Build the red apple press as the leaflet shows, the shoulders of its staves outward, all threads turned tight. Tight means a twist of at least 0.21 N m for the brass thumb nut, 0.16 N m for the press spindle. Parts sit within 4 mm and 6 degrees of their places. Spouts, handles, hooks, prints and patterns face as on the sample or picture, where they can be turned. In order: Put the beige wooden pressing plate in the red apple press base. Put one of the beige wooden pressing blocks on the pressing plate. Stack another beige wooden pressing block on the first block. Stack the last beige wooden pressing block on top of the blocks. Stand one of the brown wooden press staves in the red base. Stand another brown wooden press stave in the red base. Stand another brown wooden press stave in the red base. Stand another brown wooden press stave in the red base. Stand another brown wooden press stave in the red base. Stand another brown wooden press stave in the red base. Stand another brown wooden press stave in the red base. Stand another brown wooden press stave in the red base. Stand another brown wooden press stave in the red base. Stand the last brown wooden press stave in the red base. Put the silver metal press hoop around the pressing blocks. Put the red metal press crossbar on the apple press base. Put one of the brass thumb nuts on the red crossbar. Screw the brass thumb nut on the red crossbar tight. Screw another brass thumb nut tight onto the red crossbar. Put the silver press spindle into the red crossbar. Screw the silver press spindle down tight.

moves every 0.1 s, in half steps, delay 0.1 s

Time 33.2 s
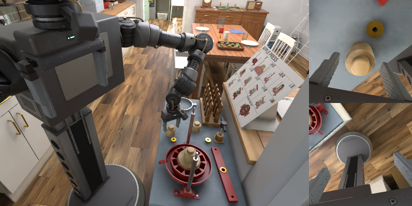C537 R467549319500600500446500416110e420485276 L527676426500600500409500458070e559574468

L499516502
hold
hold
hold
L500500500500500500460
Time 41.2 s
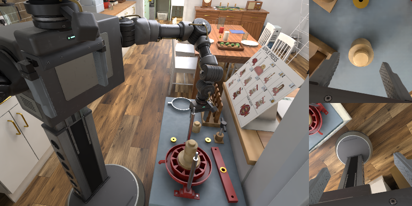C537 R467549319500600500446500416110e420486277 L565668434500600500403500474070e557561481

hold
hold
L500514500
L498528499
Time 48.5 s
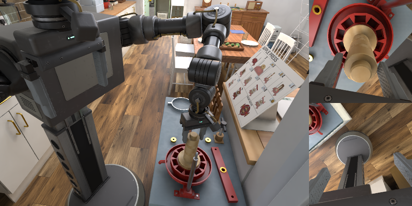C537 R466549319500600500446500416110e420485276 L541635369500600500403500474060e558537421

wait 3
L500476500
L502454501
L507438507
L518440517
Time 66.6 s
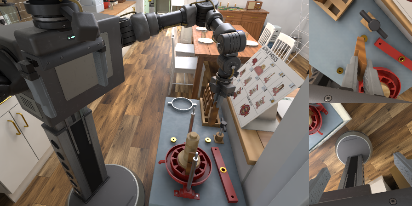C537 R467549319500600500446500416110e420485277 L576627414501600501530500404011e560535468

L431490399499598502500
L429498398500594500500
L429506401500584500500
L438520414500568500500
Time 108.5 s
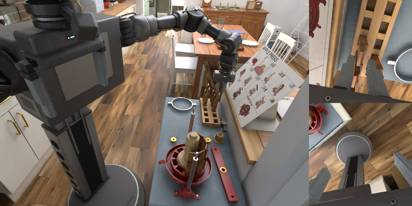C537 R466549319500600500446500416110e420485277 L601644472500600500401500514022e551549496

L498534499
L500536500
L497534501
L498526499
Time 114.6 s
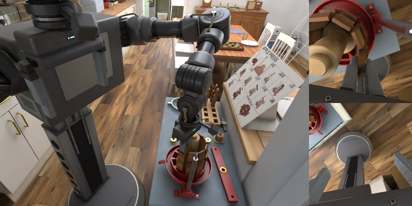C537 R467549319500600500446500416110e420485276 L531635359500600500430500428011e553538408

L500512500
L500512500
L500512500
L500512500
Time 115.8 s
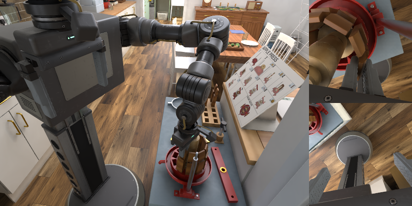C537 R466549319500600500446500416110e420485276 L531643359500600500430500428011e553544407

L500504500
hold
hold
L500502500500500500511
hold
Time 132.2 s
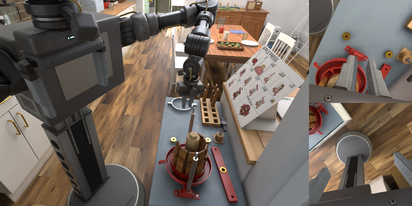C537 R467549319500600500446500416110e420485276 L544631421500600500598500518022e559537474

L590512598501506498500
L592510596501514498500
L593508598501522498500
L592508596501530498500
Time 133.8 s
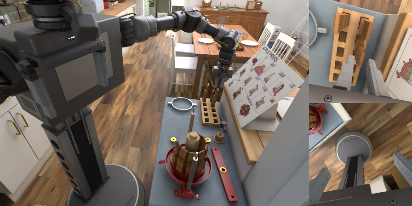C537 R467549319500600500446500416110e420486277 L602644485499600500599501486022e548550500

hold
hold
hold
L498510499
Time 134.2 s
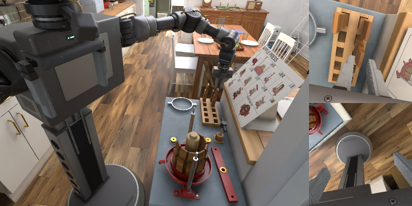C537 R467549319500600500446500416110e420486277 L603644485500600500599500486022e549550500

L496522499
L496534499
L498538499e505526496
L498534499
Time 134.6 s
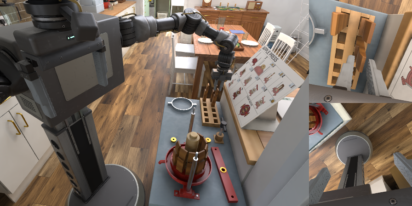C537 R466549319500600500446500416110e420486277 L602649485500600500599500486022e549552500

L500524500
L500512500
L500504500
hold
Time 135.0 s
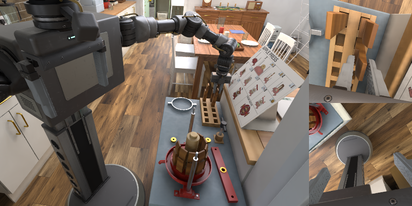C537 R467549319500600500447500416110e420485276 L602654484500600500599500486022e549556499

hold
hold
L500500500500500500478
hold
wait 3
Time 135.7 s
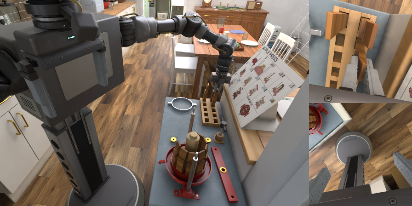C537 R467549319500600500446500416110e420485276 L602654485500600500599500486011e549556499

hold
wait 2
L500476500
L498452499
L492426490
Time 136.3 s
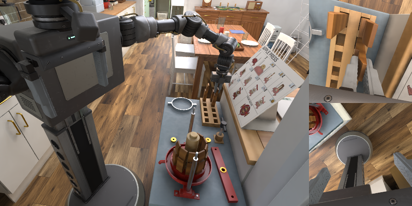C537 R467549319500600500446500416110e420485276 L602651485500600500599500486011e549555499

L480418476
L458424452
L438440428
L421462410499502502500
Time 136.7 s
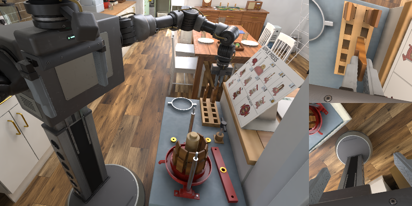C537 R466549319500600500446500416110e420485276 L597636478501600500599500486011e546550504

L415478398499506502500e499482497
L410492395499508502500e508476484
L408498396499510502500
L406502397499510502500
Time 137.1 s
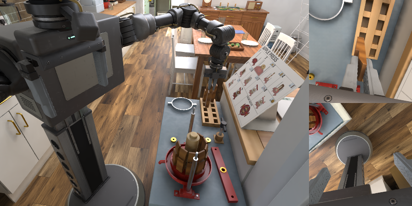C537 R467549319500600500446500416110e420485276 L581632459501600500598499482011e545546505

L404502396499512502500
L404502396499512502500
L406500397499512502500e540484416
L405500394501514503500e545480402
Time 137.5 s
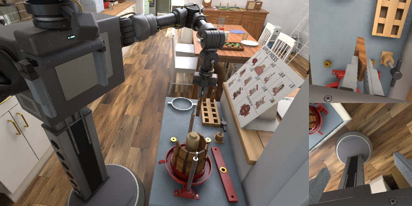C537 R467549319500600500446500416110e420485277 L562632438501600500597499474011e550544496

L408498394501514503500e544482390
L407498391499514502500e539480369
L411498393499512502500e530466356
L415500391499512502500e519470344
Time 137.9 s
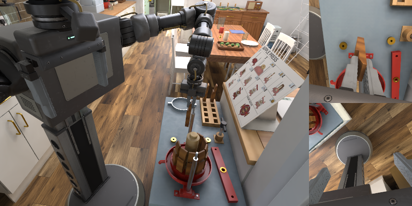C537 R467549319500600500446500416110e420486277 L545632417501600500594499465011e559540474

L420500387501510503500e508482339
L427500383501510503500e498494346
L439502383499508502500e485498355
L458506391499508502500e480504377
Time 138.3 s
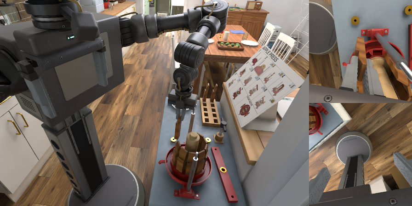C537 R466549319500600500446500416110e420485277 L530632394500600501591500459011e562536443

L479508406e482506410
L501508431
L513510456498500499500
L514506480
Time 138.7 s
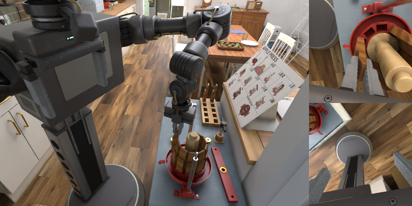C537 R466549319500600500446500416110e420485276 L527634377500600501590501456011e558537423

L507502493
hold
hold
hold
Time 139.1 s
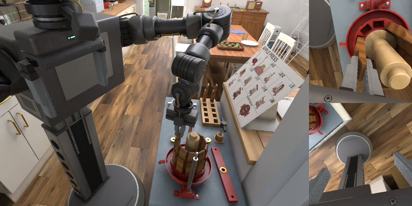C537 R467549319500600500447500416110e420485276 L529634376500600500590500456011e558538421

L499502502
L499508502
L499512502
L500512500
L500512500
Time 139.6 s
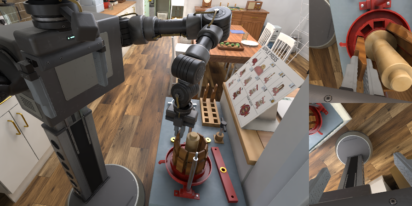C537 R467549319500600500446500416110e420485276 L528635376500600500590500456011e558539421

L500512500
L500512500
L500512500
L500512500
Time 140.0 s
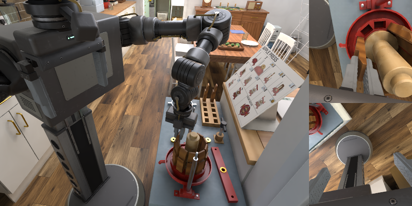C537 R466549319500600500446500416110e420485276 L528638376500600500590500456011e558541420

L500512500
L500512500
L500512500
L500512500
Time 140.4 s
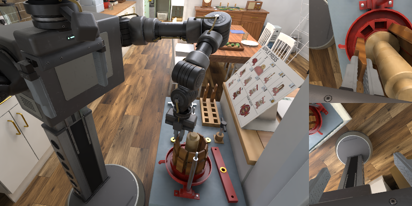C537 R467549319500600500446500416110e420485276 L528641376500600500590500456011e558543420

L500512500
L500512500
L500512500
L500510500
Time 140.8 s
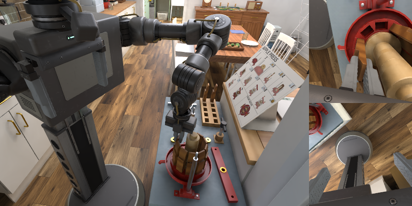C537 R466549319500600500446500416110e420485276 L528643376500600500590500456011e559545420

hold
L500500500
hold
hold
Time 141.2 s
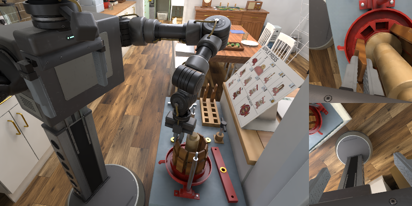C537 R466549319500600500446500416110e420485276 L528644376500600500590500456011e559546420

hold
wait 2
L500500500500500500511
hold
hold
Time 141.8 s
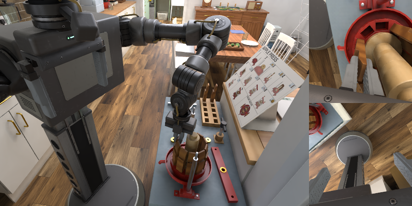C537 R466549319500600500446500416110e420485276 L528644376500600500590500456011e559546420

hold
hold
hold
hold
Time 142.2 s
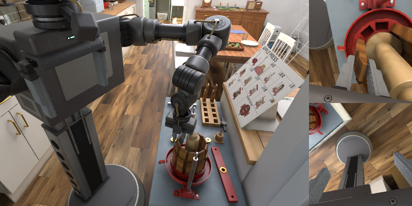C537 R466549319500600500446500416110e420485276 L528644376500600500590500456022e559546420

hold
L500476500
L499452504
L502434518500498500500
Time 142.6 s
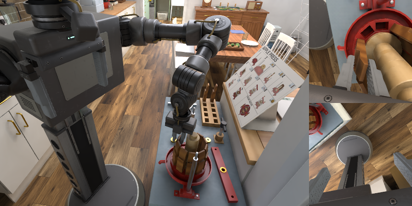C537 R467549319500600500446500416110e420485276 L528643376500600500590500456022e559545420

L505438542500494500500
L513444577500488500500
L523456608500482500500
L533468629500478500500e514474643
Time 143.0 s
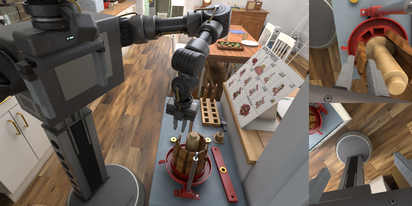C537 R466549319500600500446500416110e420485276 L529631383500600500592500460022e560536429

L543478636500474500500e504484658
L550488633502474501500e493496662
L556496630502476501500e482512669
L562504625502482501500e469520663
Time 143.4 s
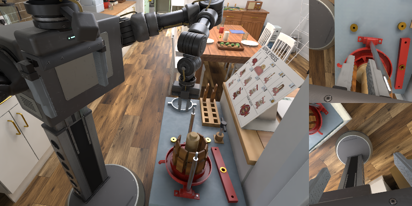C537 R467549319500600500447500416110e420485276 L537625409500600499597500476022e561533460

L569510622500486500500
L575514621
L576518620
L578520616
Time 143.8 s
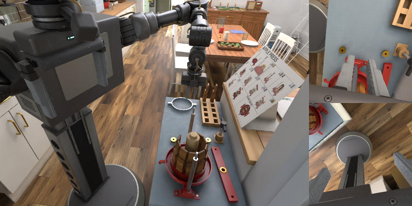C537 R467549319500600500446500416110e420486276 L550627434499600499599500486022e552539491

L581522616e447534585
L582524614e453526565
L582524614
L582522614502500497500
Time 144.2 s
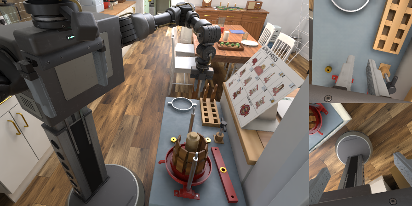C537 R466549319500600500446500416110e420485276 L565631457499600499599501486022e541546510

L580522617
L580522617
L576522615
L569522605
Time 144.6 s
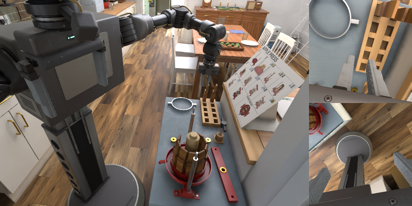C537 R466549319500600500446500416110e420485276 L580636480499600499599501486022e535550516

L556524589
L538530558
L521534529
L510524510
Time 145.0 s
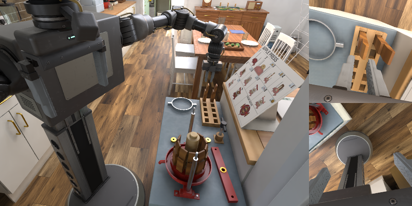C537 R467549319500600500446500416110e420485276 L590641498499600499599500486022e536552516

hold
hold
hold
hold
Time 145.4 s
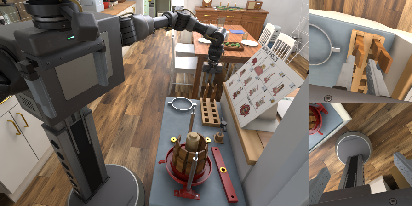C537 R467549319500600500446500416110e420485276 L592644500500600500599500486022e537552514

L498510496
L496522495
L495534497
L498538499
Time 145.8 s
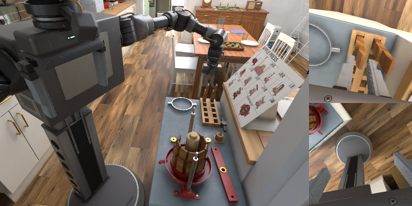C537 R467549319500600500446500416110e420485276 L591647499500600500599500486022e537553514

L500534500
L500526500
hold
L500504500
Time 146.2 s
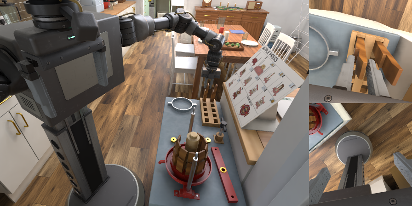C537 R467549319500600500446500416110e420485276 L591653499500600500599500486022e539555513

hold
hold
hold
L500500500500500500478
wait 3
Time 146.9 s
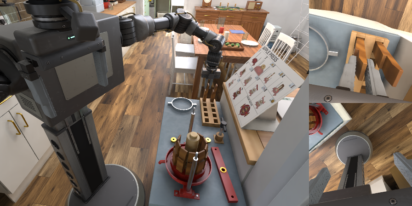C537 R467549319500600500446500416110e420485276 L591654499500600500599500486012e539555513

hold
hold
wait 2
L500476500
L498450499
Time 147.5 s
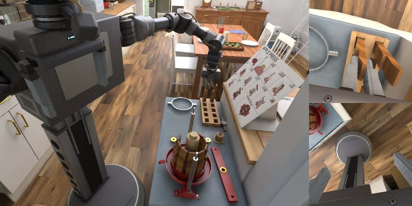C537 R467549319500600500446500416110e420485276 L591653499500600500599500486011e539555513

L494424491
L485414475
L472428449500506500500
L458452423502514501500
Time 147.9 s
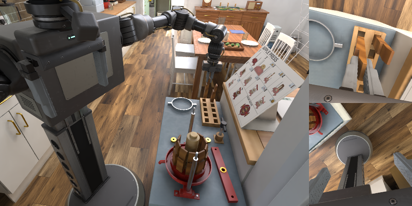C537 R467549319500600500446500416110e420485276 L589639496501600500599499485011e536552516

L443480398501526503500
L436500384499538502500
L429512377499550502500
L428514378499558502500e532486464
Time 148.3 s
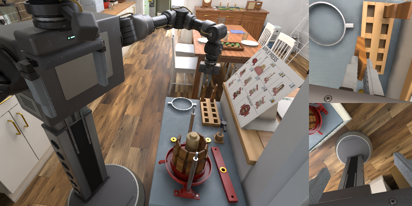C537 R467549319500600500446500416110e420485276 L579635476500600500594500466011e536551516

L425506376499564502500
L424498378499568502500
L419490382499568502500
L415486386499570502500
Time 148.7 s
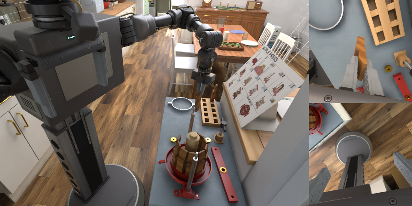C537 R467549319500600500446500416110e420485277 L565636452501600500571500429011e544548507

L411482389499570502500e552474402
L409484389499570502500e553458386
L407486388499568502500e550454362
L411490389501562503500e543464348
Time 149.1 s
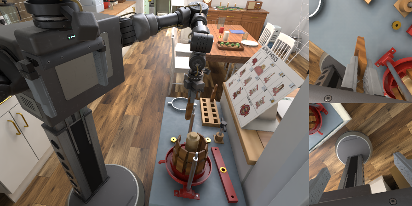C537 R467549319500600500446500416110e420485277 L548633430501600500531500405011e554543488

L416494385501558503500e536476338
L429498381499550502500e522486336
L458502384499538502500
L493504393499524502500
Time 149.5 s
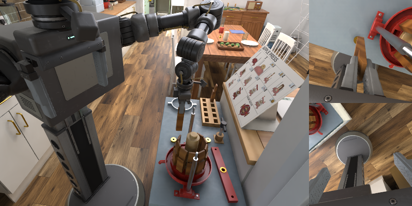C537 R467549319500600500446500416110e420485276 L533632407500600500493500400011e562537457

L530506414
L555508433498504499500
L558510457
L547510474
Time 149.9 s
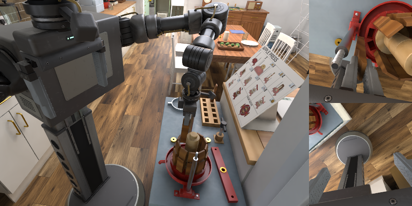C537 R466549319500600500446500416110e420485276 L540633391500600500486500401011e562538442

L525506488
hold
hold
L500500500
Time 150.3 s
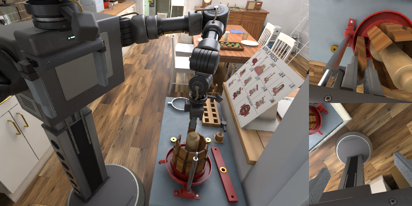C537 R467549319500600500446500416110e420485276 L544634389500600500486500401011e562539441

hold
L499500497
L499500494
L498500489502500501500
